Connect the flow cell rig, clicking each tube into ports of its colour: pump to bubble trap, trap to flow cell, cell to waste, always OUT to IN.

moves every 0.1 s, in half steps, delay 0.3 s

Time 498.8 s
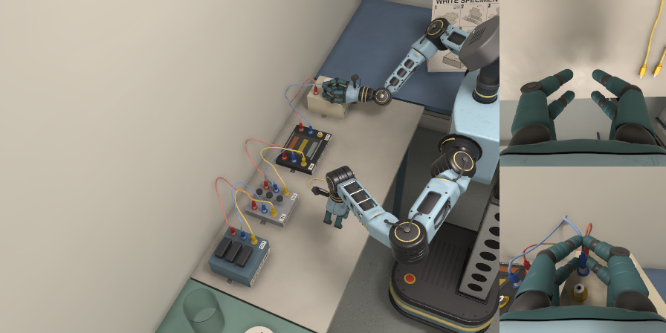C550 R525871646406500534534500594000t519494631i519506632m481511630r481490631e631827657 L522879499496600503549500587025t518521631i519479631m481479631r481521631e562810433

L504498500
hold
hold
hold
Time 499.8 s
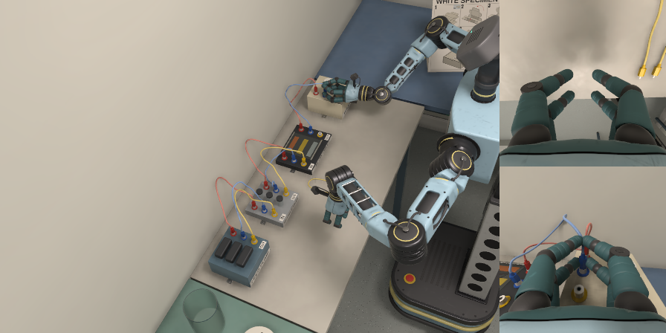C550 R525871646406502533533500594000t519494631i519506632m481511630r481490631e632826658 L522879499496600503549500587025t518521631i519479631m481479631r481521631e562810433

hold
R503498499500500500500
hold
hold
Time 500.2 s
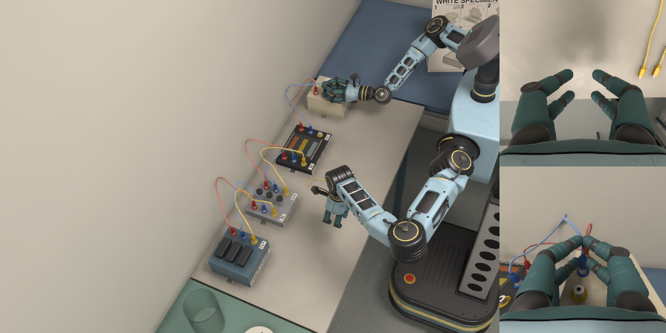C550 R525871646406502533533500594000t519494631i519506632m481511630r481490631e632826658 L522879499496600503549500587025t518521631i519479631m481479631r481521631e563810433

hold
Rt500531477i500456460m500459467r500541466
Rt500519487i500470478m500471482r500529481
Rt500500497i500496495m500493497r500507496
Rt500490500i500510499m500505501r500494500
Rt500490501i500512500m500506501r500494501
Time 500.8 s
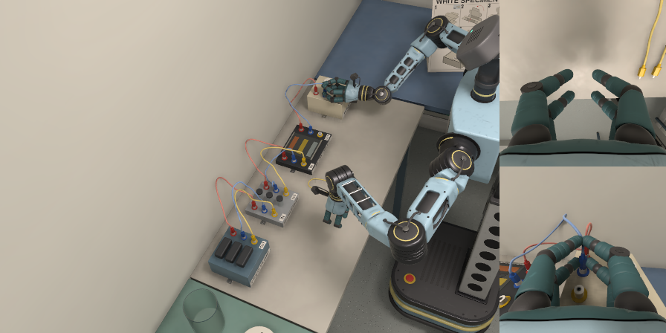C550 R525871646406502533533500594000t519494631i519506632m481511630r481490631e632826658 L522879499496600503549500587025t518521631i519479631m481479631r481521631e562810433

Rt500490501i500512501m500506501r500494501
R503500499t500496500i500505500r500497500
Rt499500500i500501500m500501500r500499500
R511496498t500502500i500499500
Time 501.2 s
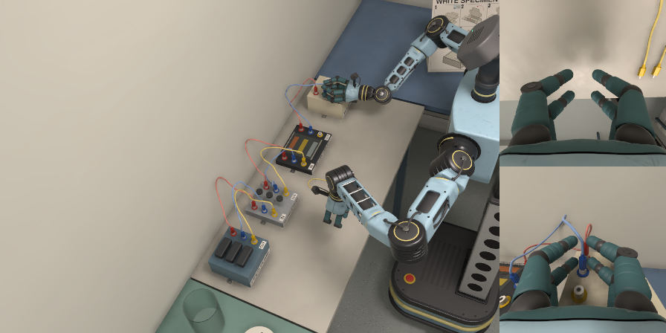C550 R525871646406502533533500594014t519484631i519515631m481515631r481484631e632826658 L522879499496600503549500587025t518521631i519479631m481479631r481521631e562810433

R531486489497498501500r500501500
R547476478487492499500
R557472463471480493500
R556472453454470490500
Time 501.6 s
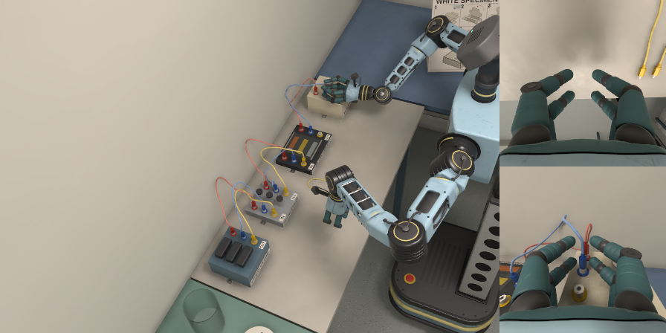C550 R526870646406502533533500594018t518483631i519517631m481517631r481483631e632825658 L522879499496600503549500587025t518521631i519479631m481479631r481521631e562810433

R548474447442462487500
R539478446437460484500t500496500i500504500m500504500r500496500
R532482447436458481500
R527486446436458478500m500503500
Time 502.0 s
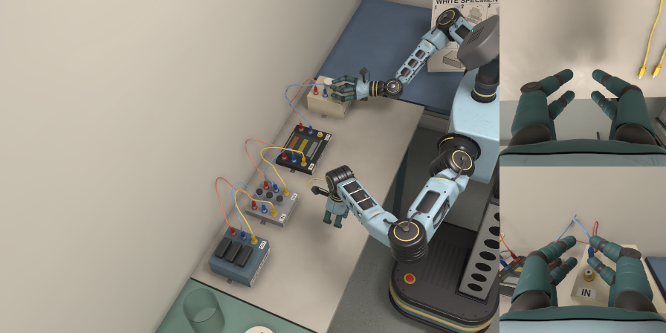C550 R533867641403509524525513596018t519483631i519517631m481517631r481483631e642822661 L522879499496600503549500587025t518521631i519479631m481479631r481521631e562810433

R523486448438458475500
R523490448440458471500
R521492452443464471500
R519494455447468471500
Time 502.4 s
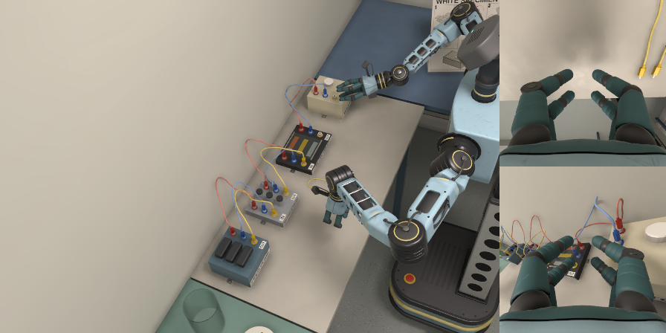C550 R539864630403524492505549587025t519480631i519521631m481521631r481480631e654817663 L522879499496600503549500587025t518521631i519479631m481479631r481521631e562809433

R516494456453472470500
R515492450459468467500
R515490439468460461500
R515488424478452453500e444490502
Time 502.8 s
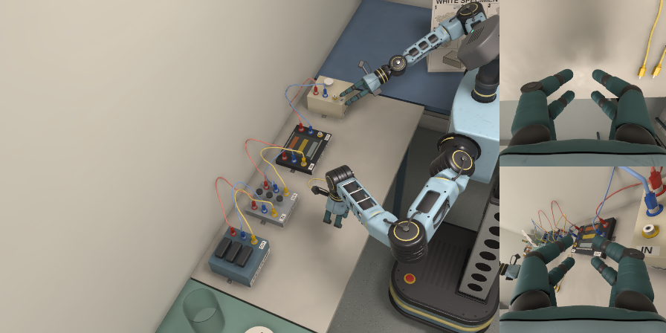C550 R542863622411531466499572569025t519480631i519521631m481521631r481479631e659818663 L522879499496600503549500587025t518521631i519479631m481479631r481521631e562809433

R515490413491450447500e417478499
R516494401505450444500
R514498388523454446500
R511504379539460454500
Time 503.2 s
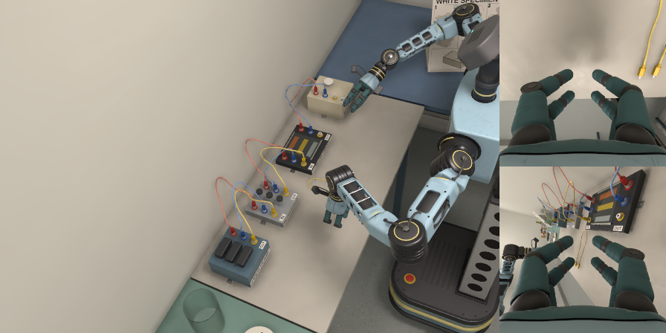C550 R545862610433541438504585552026t519480631i519521631m481521631r481479631e655819663 L522879499496600503549500587025t518521631i519479631m481479631r481521631e562809433

R508510372554468468500
R502516371560474481500
R496524372559482493500e361410414
R489534372553492498500
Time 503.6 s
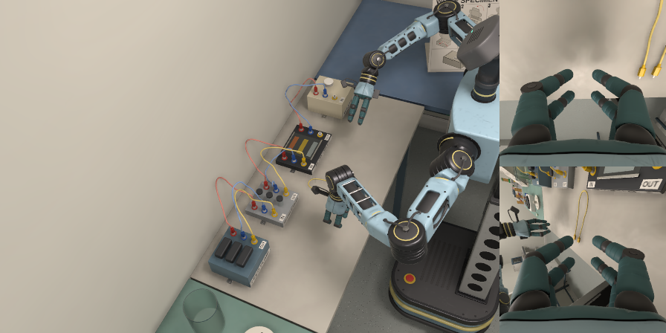C550 R547862590467565432513575565026t519479631i519521631m481521631r481479631e636812661 L522879499496600502549500587025t518521631i519479631m481479631r481521631e562810433

R484542376547502497500
R479546380544514490500
R478548389546524484500
R481546400547534478500
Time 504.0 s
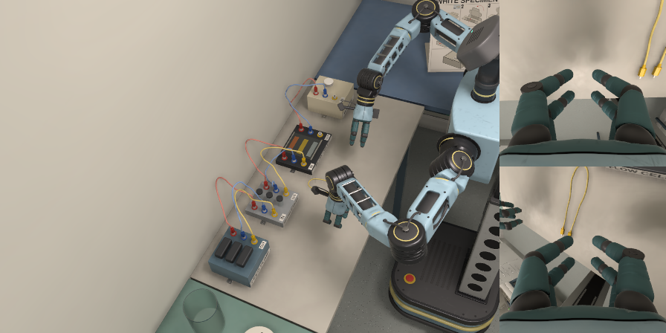C550 R546868569477586455510548587026t519479631i519521631m481521631r481479631e613798648 L522879499496600502549500587025t518521631i519479631m481479631r481521631e562810433

R484540414543546473500
R487540428537552472500
R490544437526548474500
R495548449516536482500e478568405
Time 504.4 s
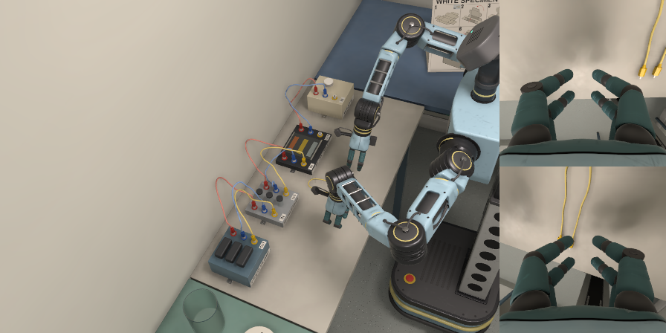C550 R542876552483597483526521594026t519479631i519521631m481521631r481479631e594792622 L522879499496600502549500587025t518521631i519479631m481479631r481521631e562810433

R498544466509522489500e488568445
R502534482
R503520495 L503498502498500499500
R504508498
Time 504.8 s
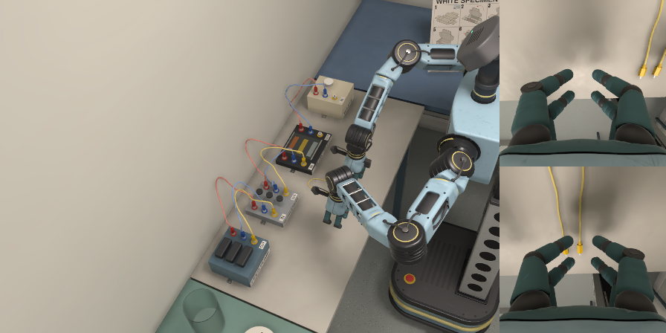C550 R540884542495600502551501586026t519479631i519521631m481521631r481479631e586799599 L522879499496600503549500587025t518521631i519479631m481479631r481521631e562810433

hold
hold
hold
R503512502497498501500t500501500i500499500m500498500r500502500e498520506
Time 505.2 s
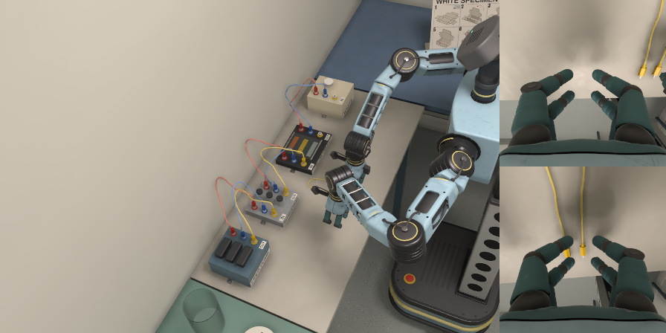C550 R540888540497600503553499585026t519479631i519521631m481521631r481479631e586805595 L522879499496600502549500587025t518521631i519479631m481479631r481521631e562809433

R503524502t500509497i500486495m500486495r500514495e497536508
R504538500497496501500t500503500i500496500m500497500r500503500e500548507
R504546500t500510496i500484494m500484494r500516494e501552503 Le501500498
R504544500499496502500t500498501i500503501m500502501r500497501e502548501
R502538501i500505502m500505502r500495502e502534497
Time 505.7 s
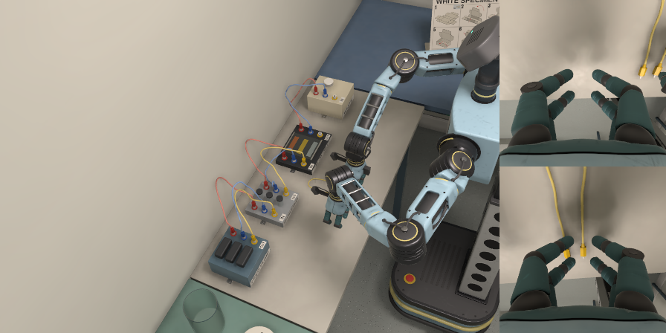C550 R540889540497600502553500585020t519482630i519518630m481517630r481483630e586807596 L522879499496600502549500587025t518521631i519479631m481479631r481521631e562809433

R502526501
R502518501t500498501
R503510502
hold
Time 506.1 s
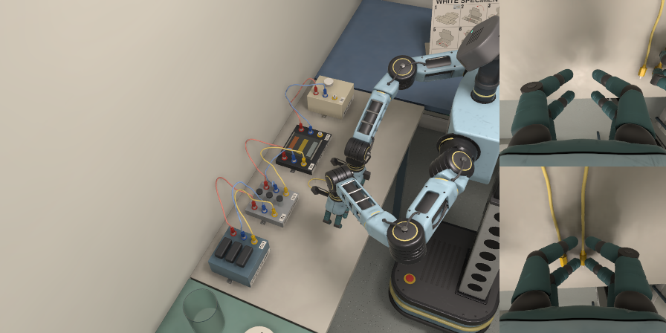C550 R540897540496600502551500586012t519485630i519513629m481512629r481487629e586815597 L522879499496600502549500587025t518521631i519479631m481479631r481521631e562809433

hold
Rt500505500i500496500m500497500r500504500
hold
Rt500505500i500495500
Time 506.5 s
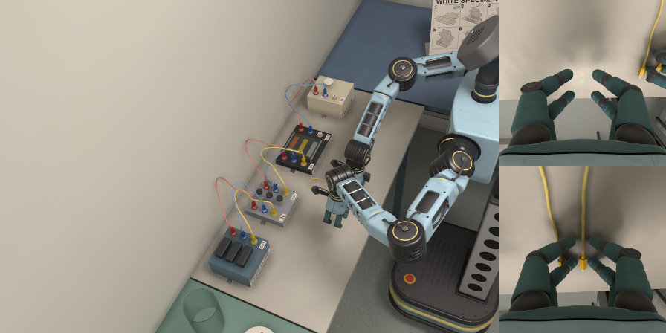C550 R540899540496600501551501586018t519483631i519517631m481516630r481484631e586816596 L522879499496600502549500587025t518521631i519479631m481479631r481521631e562809433

Rt500505500i500495500m500497500r500504500
Rt500505500i500496500m500497500
Rt500505500i500495500m500497500r500504500
Rt500505500i500495500m500502500r500499500
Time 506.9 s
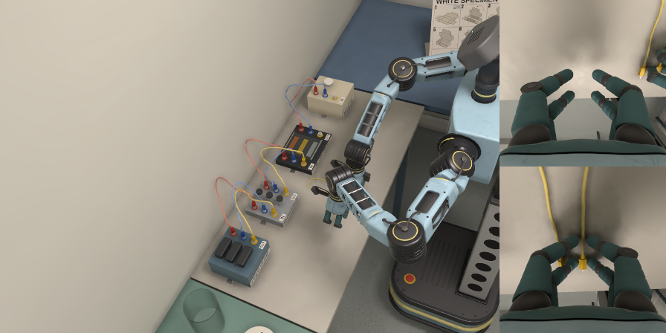C550 R540899540496600501551501586010t519487631i519513631m481514630r481486631e586816596 L522879499496600502549500587025t518521631i519479631m481479631r481521631e562809433

Rt500505500i500495500
Rt500506500i500495500m500502501
Rt500507500i500494500m500502501
Rt500503498i500497498m500501500
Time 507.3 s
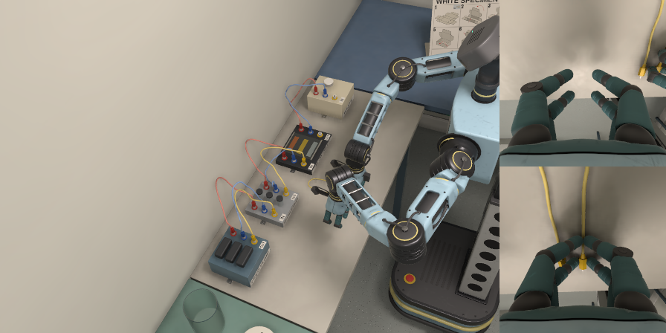C550 R540899540496600501551501586000t519493632i519509632m481513630r481487631e586816596 L522879499496600502549500587025t518521631i519479631m481479631r481521631e562809433

Rt500516491i500477488m500481492r500520492
Rt500527482i500461472m500464478r500536478
Rt500534474i500454458m500457466r500543466
Rr500541466
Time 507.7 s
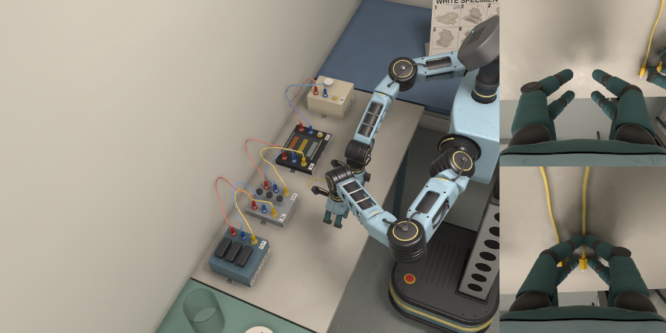C550 R540898540496600502551501586000t519494633i519509633m481515631r481486631e586816596 L522879499496600502549500587025t518521631i519479631m481479631r481521631e562809433

Ri500456459
Rt500531476
hold
hold
R502494501
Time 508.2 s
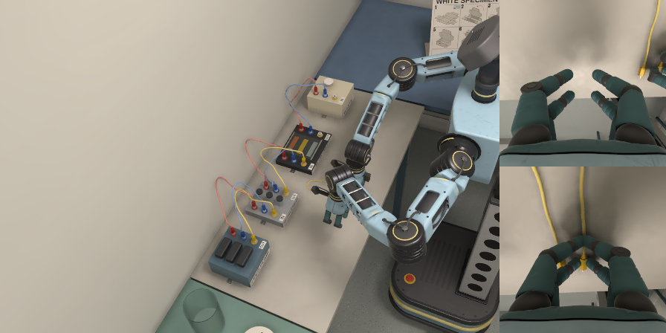C550 R540899540496600502551500586000t519497631i519506631m481512630r481490630e586816596 L522879499496600502549500587025t518521631i519479631m481479631r481521631e562809433

R504484505 L502500504
R506476520 L512504522
R511474538498500499500 L523510546
R515478562 L535516575
R520482577498500496500 L543522596
R524486584499500494500 L548526607
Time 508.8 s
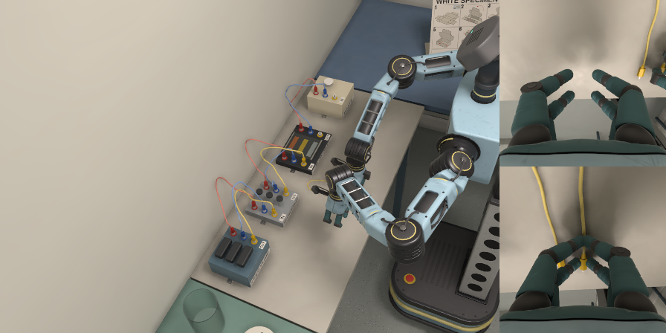C550 R540897542496600502551501586000t519497631i519506631m481512630r481490630e586815598 L523879501496600502549500587025t518521631i519479631m481479631r481521631e561809434

R532492584497500493500 L552528609503500499500
R535498575 L550526603
R536502566 L546522591
R529502547499500497500 L535516568
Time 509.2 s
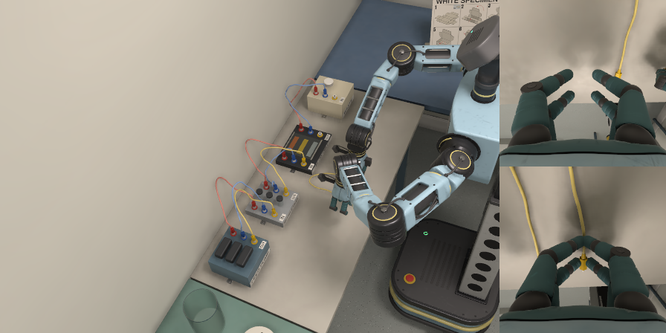C550 R544894554498600500551501586000t519497631i519506631m481512630r481490630e587811610 L529883517496600501549501587025t518521631i519479631m481479631r481521631e550805444

R519502529 L524510541
R510500514 L511504519
hold
L503500502
